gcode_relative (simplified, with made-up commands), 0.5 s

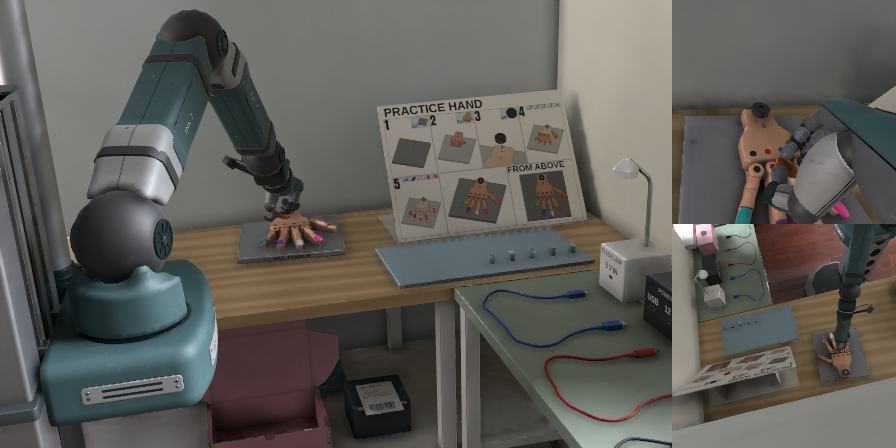R 310 662 65, -19 34 -92, 74 67 9, 3, tips 18 33 106, 18 59 108, 6 43 69. Base. Camera 167 -940 591, 15 93 -32, 98 -18 -6

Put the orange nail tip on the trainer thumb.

G91 G1 X94.9 Y-2.0 Z-1.6 A-2.4 B-2.8 C-2.2 S1.5
